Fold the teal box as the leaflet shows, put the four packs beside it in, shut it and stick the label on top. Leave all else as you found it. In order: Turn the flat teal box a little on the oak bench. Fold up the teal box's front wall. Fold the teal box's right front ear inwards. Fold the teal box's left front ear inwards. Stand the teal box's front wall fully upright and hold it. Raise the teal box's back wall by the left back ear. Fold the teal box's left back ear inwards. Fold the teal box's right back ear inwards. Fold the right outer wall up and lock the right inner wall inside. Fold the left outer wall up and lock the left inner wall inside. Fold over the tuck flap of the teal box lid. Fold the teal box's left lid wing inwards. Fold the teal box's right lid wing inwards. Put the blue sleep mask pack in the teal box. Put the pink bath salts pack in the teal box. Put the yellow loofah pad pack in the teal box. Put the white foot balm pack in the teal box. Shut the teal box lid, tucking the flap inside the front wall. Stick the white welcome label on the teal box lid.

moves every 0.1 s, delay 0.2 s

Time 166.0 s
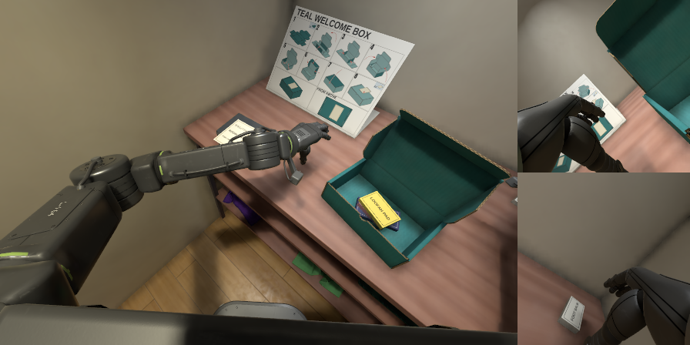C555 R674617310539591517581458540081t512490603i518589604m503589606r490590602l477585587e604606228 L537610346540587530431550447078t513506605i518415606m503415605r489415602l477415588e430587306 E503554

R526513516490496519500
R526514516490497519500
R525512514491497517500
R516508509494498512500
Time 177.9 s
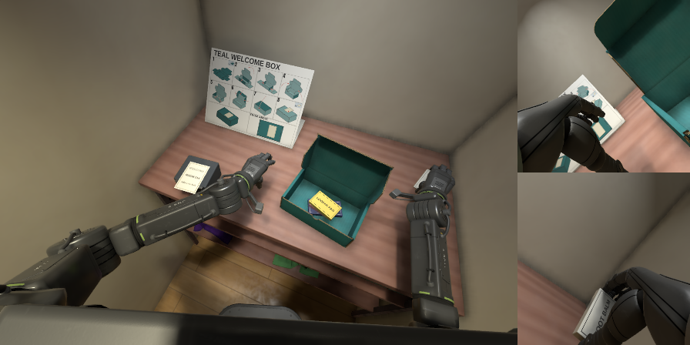C555 R631644343542577548550436558064t513497605i517573605m504573605r490573602l477570592e576624237 L505643349527587542454550426078t513506605i518415606m503415605r489415602l477415588e416610279 E503554

R480499523500494500500 L480500497500494500500 B502507476
R479498523500493500500 L480499495500494500500 B502507475
R478499523500493500500t500510501m500496500r500497500 L480499495501493500500 B502507475
R477498522500493500500e501497516 L480500494500493500500 B502507475
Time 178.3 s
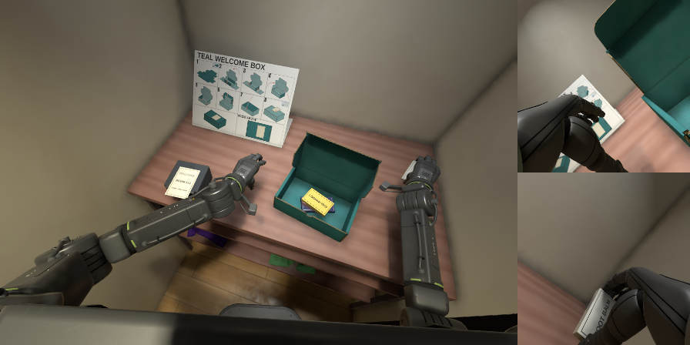C555 R625644352539576551546436561064t513497605i517573605m504573605r490573602l477570592e575623243 L498643349524587543459550423078t513506605i518415606m503415605r489415602l477415588e412611275 E503554

R477499522500494500500e500497516 L480500495500493500500 B502507475
R477499522500494500500 L480500495500494500500 B501506475
R476499521500494500500 L480499494500494500500e490497492 B501506475
R476499520500493500500 L481499493500494500500e490497492 B502507475
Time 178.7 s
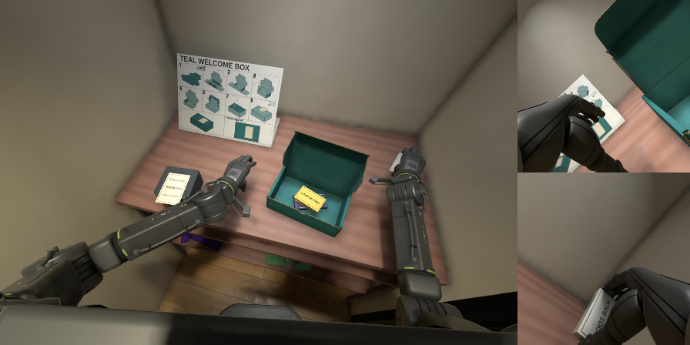C555 R618644359535577554542436564064t513496605i517573605m504573605r489573602l477570592e575622248 L492643348521587545465550421078t513506605i518415606m503415605r489415602l477415588e409611272 E503554

R475499520500493500500 L481499493500494500500 B502507475
R474499521500493500500 L480500493500493500500 B502507475
R474499520500494501500 L481500493501493500500 B502507475
R475498519501494501500 L481500492500493501500 B502507475
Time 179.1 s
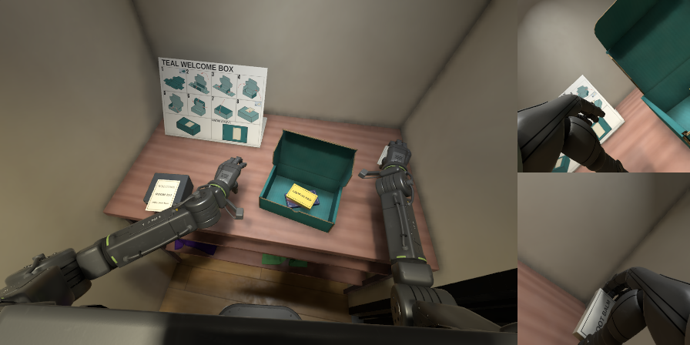C555 R609644368531577556536436568064t513496605i517573605m504573605r489573602l477570592e574621254 L485643346517587547472550418078t513506605i518415606m503415605r489415602l477415588e405610268 E503554

R475499518501493500500 L482499492500494501500 B502507476
R475499517500493500500 L482499491500494500500 B502507476
R474499516500494500500 L482499491500494500500 B502507476
R474499516500494500500 L483500491500494500500 B502506476
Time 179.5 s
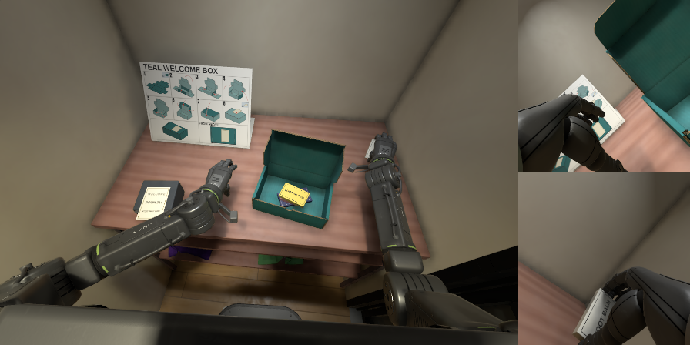C555 R601644376526576559531435570064t513496605i517573605m504573605r489573602l477570592e572620259 L478643344513587548478550416078t513506605i518415606m503415605r489415602l477415588e402610264 E503554

R474499515500494500500 L483500491500494500500 B501506476
R474499515500494500500 L484500491501494500500 B501506476
R474499514500494500500 L484499490500494500500e492496492 B502507477
R474498514500494500500 L484499490500494500500e492496493 B502506478
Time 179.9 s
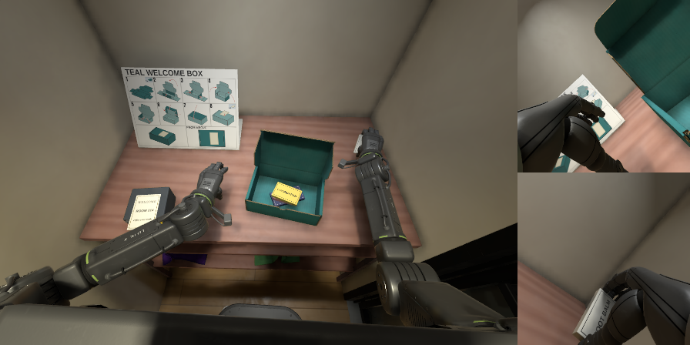C555 R592644382522577561525436572064t513496605i517573605m504573605r489573602l477570592e570619264 L472643341510587549484550415078t513506605i518415606m503415605r489415602l477415588e400609259 E503554

R475499513500494500500 L484500491500494500500e493496493 B502506478
R476499512500494500500 L485500490500494501500 B502506478
R476499511500494500500 L486499490500495501500 B501506479
R476499510500495500500 L486499490500495500500 B501506479
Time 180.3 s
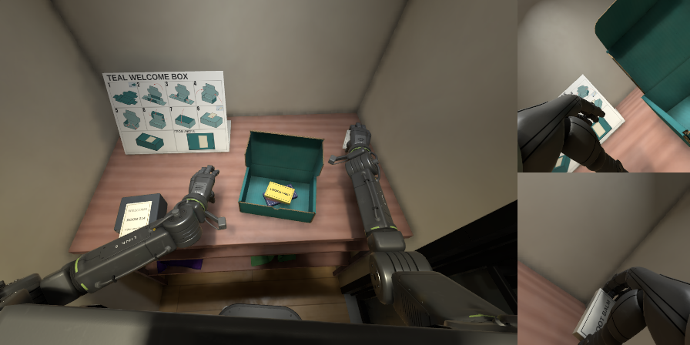C555 R583644387518577562520436574064t513496605i517573605m504573605r489573602l477570592e568617269 L466643338506587549491550414078t513506605i518415606m503415605r489415602l477415588e397608256 E503554

R476499509500495501500 L487499490500495500500 B501506480
R476499509500495501500 L487500490500495500500 B502505480
R477499509500495500500 L488500490500495500500 B502505481
R479499509500495500500 L489500490500495500500 B501505481
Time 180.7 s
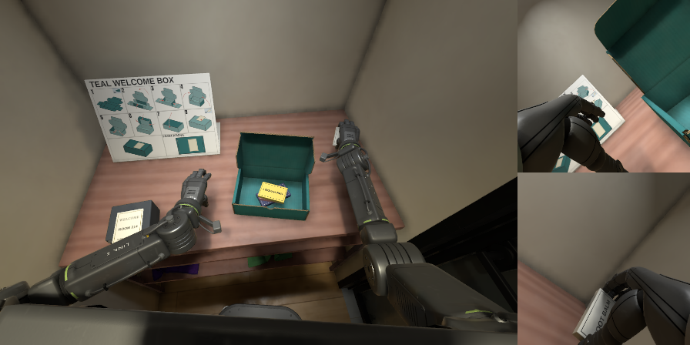C555 R574644392514577563516436575064t513496605i517573605m504573605r489573602l477570592e565615273 L461643335503587550496550413078t513506605i518415606m503415605r489415602l477415588e394606253 E503554

R479499508500495500500 L489499490500495500500 B501505482
R479498506501495500500 L489499490501495500500 B501505483
R480498506501496500500t498510501i501495500m499497500 L490499491500495501500 B501505484
R480499506500496500500 L490500491500496501500 B501504484
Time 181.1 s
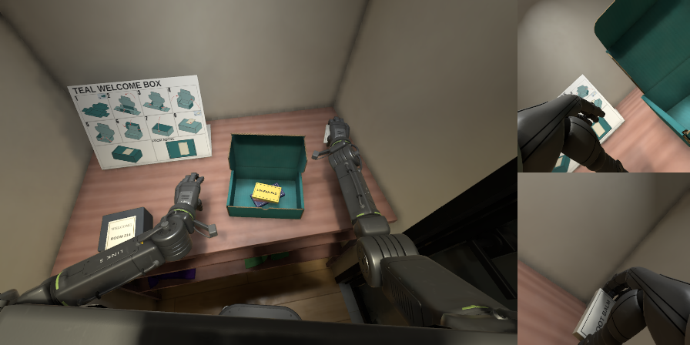C555 R567644395510577563512436576064t513496605i517573605m504573605r489573602l477570592e562613275 L457643332501587550500550413078t513506605i518415606m503415605r489415602l477415588e392605250 E503554

R481499505500496500500 L491500491500496500500 B501504484
R483499505500496500500 L492500492500496500500 B501504485
R484500504500496500500 L492499491500496500500 B501504486
R484499503 L493499492500497500500 B501504487
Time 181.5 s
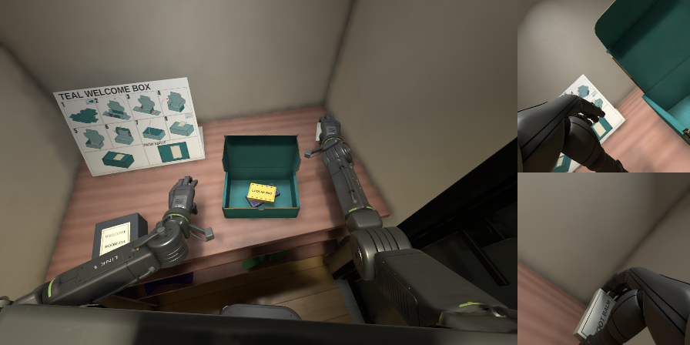C555 R559644398507576564507436576064t512496604i518573605m503573605r489573602l477570592e559612279 L453643329497587550505550413078t513506605i518415606m503415605r489415602l477415588e391604247 E503554

R484499503500497501500t500511502 L493499492500497500500 B501503488
R485498503500497500500 L493500493500497500500 B501503489
R487499503500497500500 L494499493 B501503489
R488499502500497500500 L495499494500497500500 B501503490
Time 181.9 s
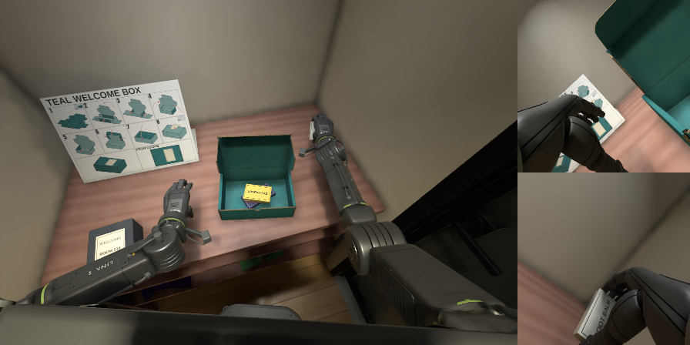C555 R553644400504576564504436576064t512496604i518573605m503573605r489573602l477570592e556610281 L450643327495587549509550414078t513506605i518415606m503415605r489415602l477415588e390603245 E503554

R489499502 L495499493 B501502491
R490499501500498500500 L496500494500498501500 B501502492
R492499501500498500500 L497500495501498501500 B500502493
R492499500500498500500 L497499495 B500502493
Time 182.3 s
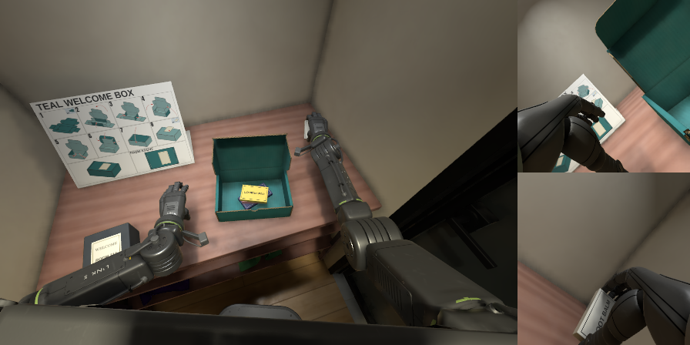C555 R549644401502577564502436577064t513496605i518573605m503573605r489573602l477570592e555609283 L448643325494587549512549414078t513506605i518415606m503415605r489415602l477415588e389603244 E503554

R493499500500498500500 L498499495500498500500 B500502494
R494499500 L498499496 B500501495
R495499500 L498500497 B500501496
R497498500500499501500 L499499497500499500500
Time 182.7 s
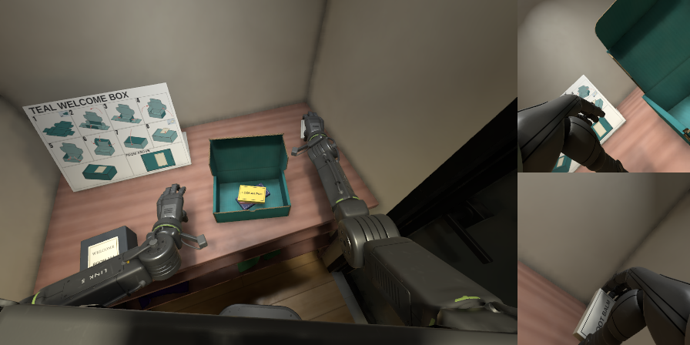C555 R546644402500577564500436577064t513496605i518573605m503573605r489573602l477570592e553608284 L446643324492587550513550414078t513506605i518415606m503415605r489415602l477415588e389602243 E503554

B501501498
R499499499 L500499498
hold
hold
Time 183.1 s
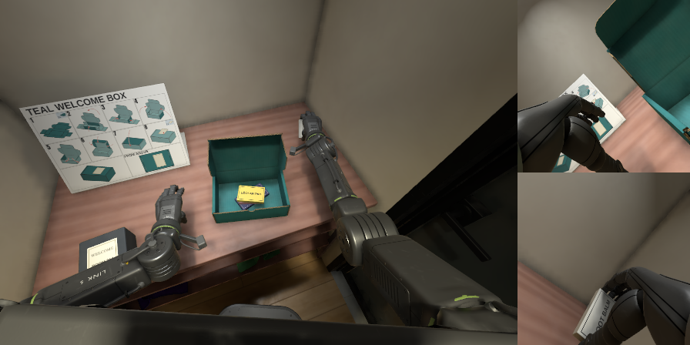C555 R544644403499577564499436577064t513496605i518573605m503573605r489573602l477570592e553608285 L446643323492587549514550414078t513506605i518415606m503415605r489415602l477415588e388602242 E503554

hold
R510498483 L499499504t500502499i500498499m500498500r500498500l500499499
R517498466 L497499510t500505498i500495498m500495500r500495500l500497498
R517499448498498500500 L496499515
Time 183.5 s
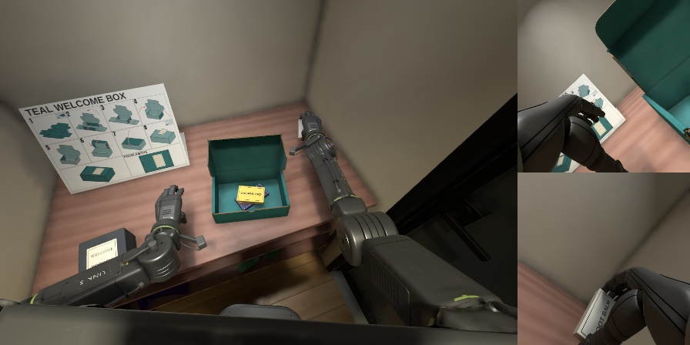C555 R544644403499577564499436577064t513496605i518573605m503573605r489573602l477570592e552607285 L445643323492587549515550414078t513506605i518415606m503415605r489415602l477415588e388602242 E503554

R512500438496496500500 L496499515t500503499i500497499l499496498
R508500433494495500500t501511501i499495500m501497500r500497501 L496499515
R507500432494495499500 L495499516500501500500
R507500432494495499500 L495499516498505501500
